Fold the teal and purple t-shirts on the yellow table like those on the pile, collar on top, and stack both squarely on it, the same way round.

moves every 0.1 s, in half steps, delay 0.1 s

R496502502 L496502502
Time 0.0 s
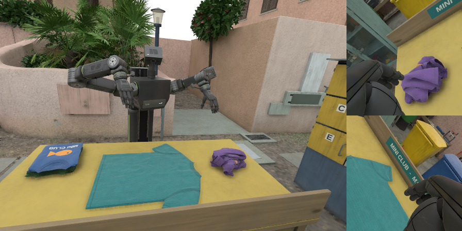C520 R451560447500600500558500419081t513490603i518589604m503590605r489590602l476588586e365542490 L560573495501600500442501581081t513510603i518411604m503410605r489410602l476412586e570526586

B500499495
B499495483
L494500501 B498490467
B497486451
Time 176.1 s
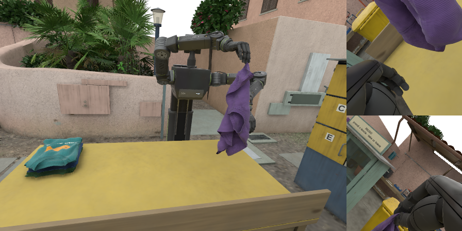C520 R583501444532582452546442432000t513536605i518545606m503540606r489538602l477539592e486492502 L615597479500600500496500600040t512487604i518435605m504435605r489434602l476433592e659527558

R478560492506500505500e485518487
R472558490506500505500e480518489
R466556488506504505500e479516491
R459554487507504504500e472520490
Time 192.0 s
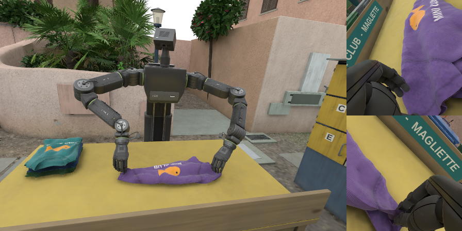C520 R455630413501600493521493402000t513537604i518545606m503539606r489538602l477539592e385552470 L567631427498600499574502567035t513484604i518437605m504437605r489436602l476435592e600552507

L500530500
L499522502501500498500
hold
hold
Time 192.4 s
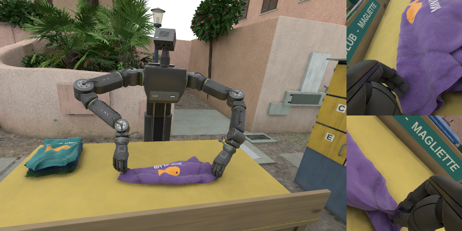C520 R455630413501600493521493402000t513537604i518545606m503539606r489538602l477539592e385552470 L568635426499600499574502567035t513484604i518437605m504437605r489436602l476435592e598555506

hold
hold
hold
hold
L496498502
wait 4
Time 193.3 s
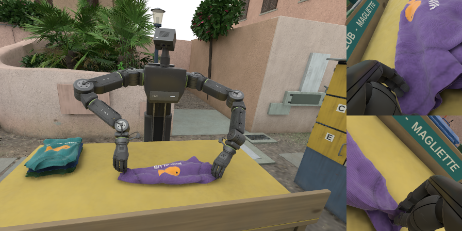C520 R455630413501600493521493402000t513537604i518545606m503539606r489538602l477539592e385552470 L568636426499600499574501567035t513484604i518437605m504437605r489436602l476435592e598555506

hold
L496500505
L496502505
L496504505
L495504503
L495504503
L495506503
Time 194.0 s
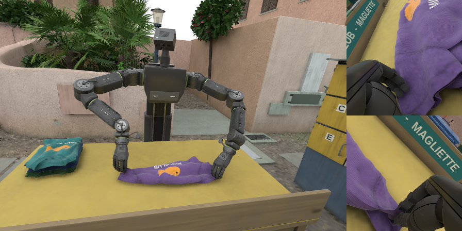C520 R455630413501600493521493402000t513537604i518545606m503539606r489538602l477539592e385552470 L568637426499600499574501567035t513484604i518437605m504437605r489436602l476435592e598555506

L496506505
L496506505
hold
Li500499500
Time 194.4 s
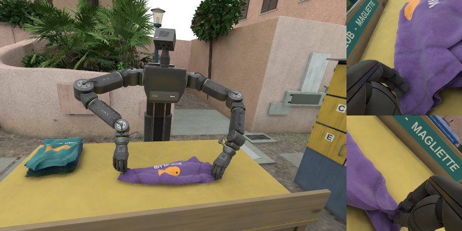C520 R455630414501600493521493402000t513537604i518545606m503539606r489538602l477539592e385552470 L568637426499600499574502567035t513484604i518437605m504437605r489436602l476435592e598556506

L496504505t499500501
Li500499501
hold
hold
Lt499501500
Lm499500501
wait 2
L495504503t500495500i500507500m500505500r500505500l500504500
L493502502m500506500
L492504501i500507500r500505500
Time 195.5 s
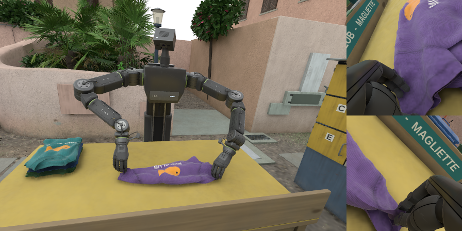C520 R455630414501600493521493402000t513537604i518545606m503539606r489538602l477539592e385552470 L568637426499600499574502567032t513483605i517439606m503439606r489438602l476437592e598556506

L492504501t500495500i500508500m500506500r500506500l501504500
L492502501t500495500i500508500m500506500r500506500l501504500
L492504501t500495500i500508499m500506500r500506500l500505500
L492504501t500495500i500509499m500506500r500506500l500505500
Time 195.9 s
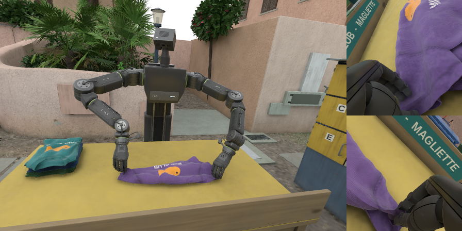C520 R455630413501600493521493402000t513537604i518545606m503539606r489538602l477539592e385552470 L567637425499600499574502567019t512478605i517448606m503446606r489445602l477441592e597556505

L490504500t500495500i500508499m500506500r500506500l500506500
Lt500494500m500506500r500506500l500506500
L490502500t500494500i500506499m500506500r500506500l500506500
L490502500t500493500i500506499m500506500r500506500l500506500
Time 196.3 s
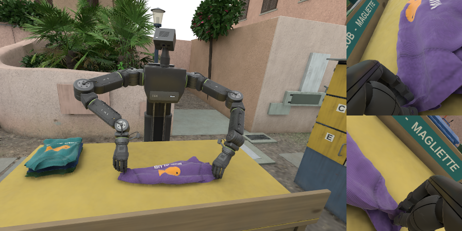C520 R455630414501600493521493402000t513537604i518545606m503539606r489538602l477539592e385552470 L566637425499600499574501567007t512474605i518455606m503454605r489452603l477448592e596556504

L490504500t500492499m500506500r500506500l500506500
L492504501t501494499i500505498m500506499r500506499l500506499
Lt501489497m501503499r500505499l500507499
L495504503t503477492i499509496m501505497
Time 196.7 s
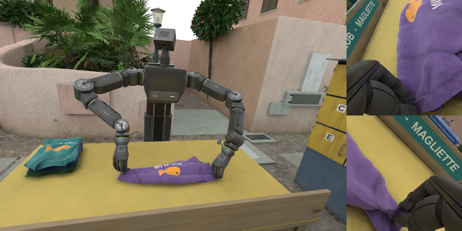C520 R455630414501600493521493402000t513537604i518545606m503539606r489538602l477539592e385552470 L566637424499600499574501567001t512472606i518459605m503458606r489458603l476455592e596556504

Lt504467485i498514493m501508495
Lt505466483i497516492m501509495
hold
hold
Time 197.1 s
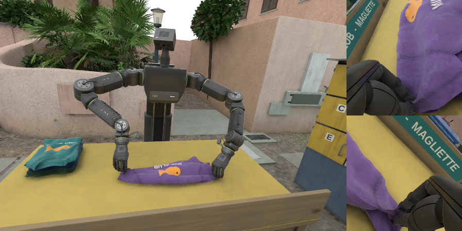C520 R455630413501600493521493402000t513537604i518545606m503539606r489538602l477539592e385552470 L566637424499600499574501567000t511469605i518458605m504458606r489462602l476460591e596556504

hold
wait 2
R498496499 L495488506500496500500
R500488497498498499500 L494470508500494500500
R502476494498496499500 L495448509497490500500
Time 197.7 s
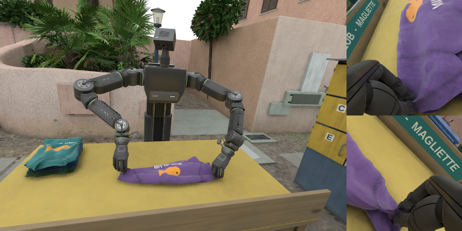C520 R455630413501600493521493402000t513537604i518545606m503539606r489538602l477539592e385552470 L565637424499600499574502567000t512469605i519458605m506458606r489462602l476460591e596556504

R502470494497494497500 L495432509497488500500
R501464493496494499500 L496422507496486502500
R502464491496494499500 L496416507496486502500
R502464488496494499500 L496418507497486503500e514462511
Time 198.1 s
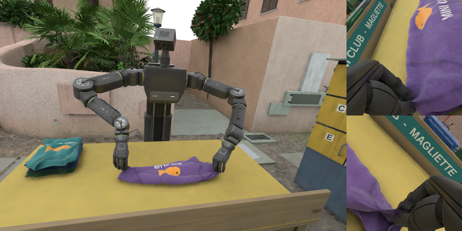C520 R455625412502600492524492403000t513537604i518545606m503539606r489538602l477539592e384550470 L565626425498600497569504572000t512468605i519458605m506458606r489462602l476460591e601548507

R502466491498494499500 L496420507497486503500
R501468493498494499500 L495428509497486503500
R501472493 L494438508499488502500
R500482497498496499500 L494458508
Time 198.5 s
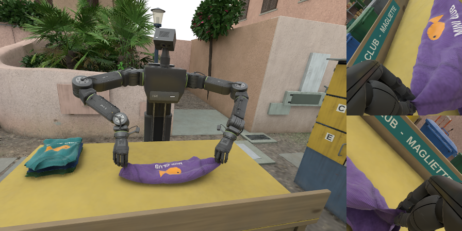C520 R456620410503600491527490404000t513537604i518545606m503539606r489538602l477539592e383548470 L566616425496600495564506577000t512468605i519458605m506458606r489462602l476460591e603541510

hold
R497498500
hold
hold
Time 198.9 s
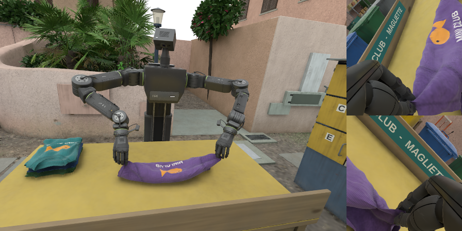C520 R457617409503599490528490405000t513537604i518545606m503539606r489538602l477539592e383547471 L566610425496600495561506579000t512468605i519458605m506458606r489462602l476460591e604538511

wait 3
R496504502
R493506502
R493506502
hold
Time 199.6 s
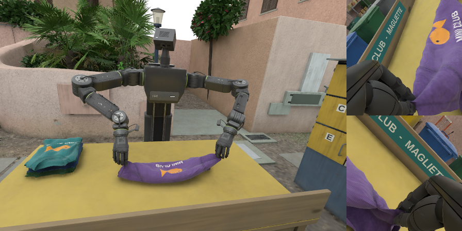C520 R456618409503599490528490405000t513537604i518545606m503539606r489538602l477539592e383547471 L566610425496600495561506579000t512468605i519458605m506458606r489462602l476460591e604538511

hold
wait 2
R497488500 L495482503497498500500
R498474496497498500500 L496462502496496502500
R499456494496496499500e518478481 L497440500493494502500
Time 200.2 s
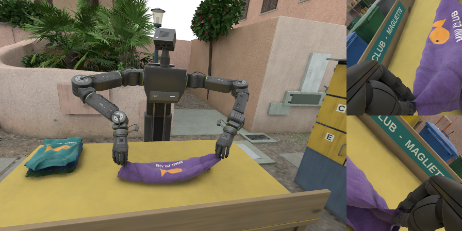C520 R456617409503599490528490405000t513537604i518545606m503539606r489538602l477539592e382547471 L565609425495600495561507579000t512468605i519458605m506458606r489462602l476460591e604538512

R501446493494494498500 L499426502493494502500
R502436491494494498500 L497418500493494502500
R502430488494494498500 L497410500493492505500e504478508
R503422487493494496500 L498402499493492505500
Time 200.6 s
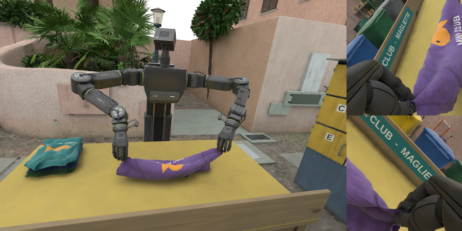C520 R457608408504599487531487406000t513537604i518545606m503539606r489538602l477539592e381542472 L566598424494599491558511580000t512468605i519458605m506458606r489462602l476460591e606533515

R503416484493492496500 L498396496492492506500
R504410483491492498500 L499390494491492505500
R504408483491492498500 L499388494491490505500
R504406483490492497500 L499384494489490507500e499476507
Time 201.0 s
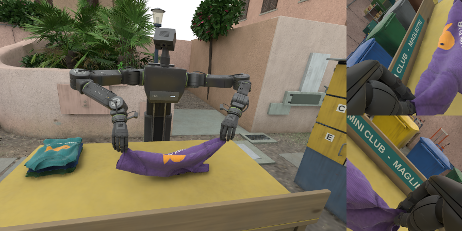C520 R458595405506598483534482408000t513537604i518545606m503539606r489538602l477539592e380538473 L567582423491599486554517582000t512468605i519458605m506458606r489462602l476460591e607528519

R504404480490492497500e520462483 L499384494489490507500
R504404480489492494500 L499384492488488505500
R502402478489492494500 L499384492488488505500
R502404478488494493500 L499386492488488505500
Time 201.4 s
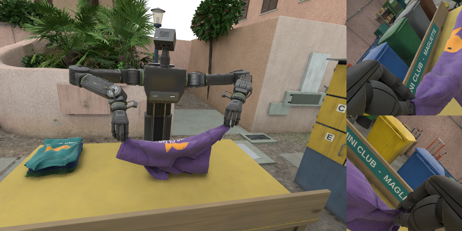C520 R459582401508597479537477410000t513537604i518545606m503540606r489538602l477539592e379534474 L567566421489597480550523584000t512468605i519458605m506458606r489462602l476460591e607523521

R502404478487494494500 L499390492488488505500
R504408480487494494500 L499396492488488505500e491476492
R502412481488494495500 L499402492491488505500
R502418481488494495500 L499408492491490505500
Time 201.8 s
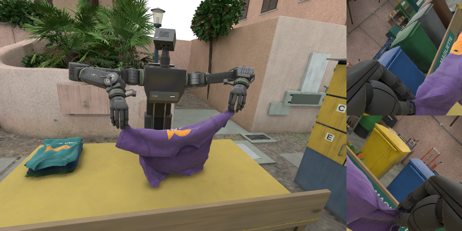C520 R461565397513595472540470414000t513537604i518545606m503540606r489538602l477539592e379529474 L568546419487595472542530585000t512468605i519458605m506458606r489462602l476460591e606517522

R501426483491494495500 L499414492491490505500
R501434483491494495500e532472474 L498424493491492505500
R501444486493496496500 L498434493492492504500
R499460492 L497456497
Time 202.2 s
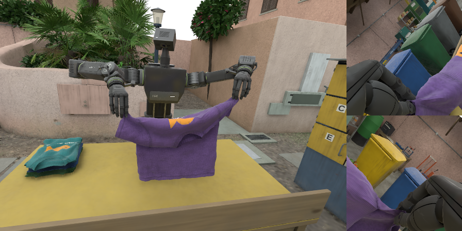C520 R462553394516593468542464417000t513537604i518545606m503540606r489538602l477539592e380525474 L569533417486593467537536586000t512468605i519458605m506458606r489462602l476460591e605513522

hold
hold
hold
hold
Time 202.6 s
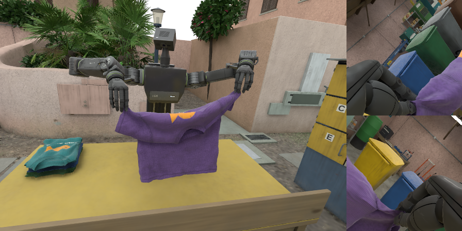C520 R462549393517593467542463417000t513537604i518545606m503540606r489538602l477539592e380524474 L569529416486593465535537586000t512468605i519458605m506457606r489462602l476460591e604512522

hold
L495500503
hold
hold
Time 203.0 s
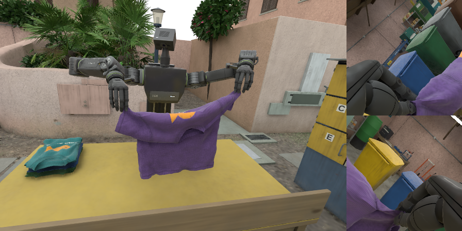C520 R462549393517593467542463417000t513537604i518545606m503540606r489538602l477539592e380524474 L569529416486593465535537586000t512468605i519458605m506457606r489462602l476460591e604512522

hold
hold
hold
hold
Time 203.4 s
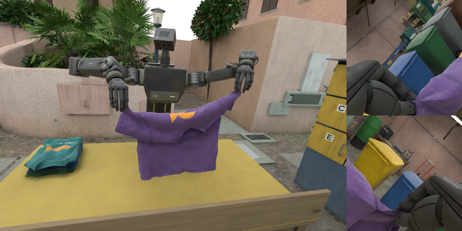C520 R462549393517593467542463417000t513537604i518545606m503540606r489538602l477539592e380524474 L569529416486593465535537586000t512468605i519458605m506457606r489462602l476460591e604512522

hold
hold
hold
hold
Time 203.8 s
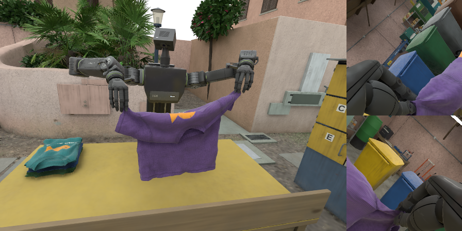C520 R462549393517593467542463417000t513537604i518545606m503540606r489538602l477539592e380524474 L569529416486593465535537586000t512468605i519458605m506457606r489462602l476460591e604512522

hold
hold
hold
hold
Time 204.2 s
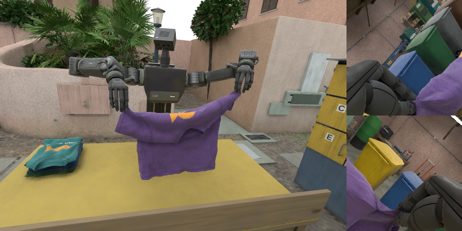C520 R462549393517593467542463417000t513537604i518545606m503540606r489538602l477539592e380524474 L569529416486593465535537586000t512468605i519458605m506457606r489462602l476460591e604512522

hold
hold
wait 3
R497502500 L495500503
R499502489 L498500490
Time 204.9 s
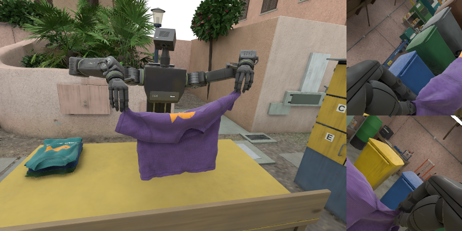C520 R462549393517593467542463417000t513537604i518545606m503540606r489538602l477539592e380524474 L569529416486593465535537586000t512468605i519458605m506457606r489462602l476460591e604512522

R502502473498500499500 L500502474
R506504455 L503502456497500500500
R510504441 L506504443
R510504431497500497500 L508504434
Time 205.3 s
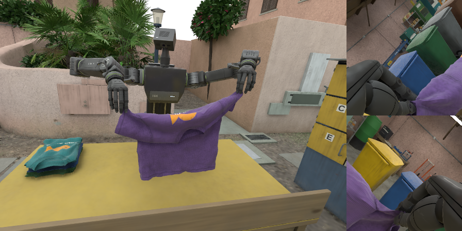C520 R463549387517593466542462418000t513537604i518545606m503540606r489538602l477539592e383524471 L570529410486593465535538585000t512468605i519458605m506457606r489462602l476460591e602512517

R513504425 L509504430497500500500e460518423
R513504425 L510504428e452520416
R514502423497498497500 L510502428496500502500e448524415
R511504426 L509502430e440528412
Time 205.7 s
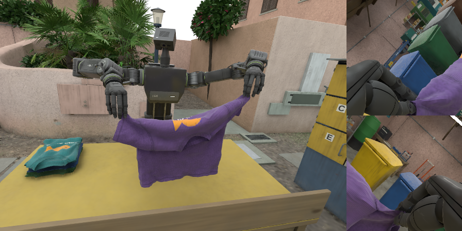C520 R466550374518592466542461418000t513537604i518545606m503540606r489538602l477539592e391524465 L573529398485592464536539585000t512468605i519458605m506457606r489462602l476460591e596513507

R512502429496500499500 L508502434e435532410
R511502439496500499500 L506502443497500500500e431528417
R508502450 L504504454497500500500
R504502470 L500502474
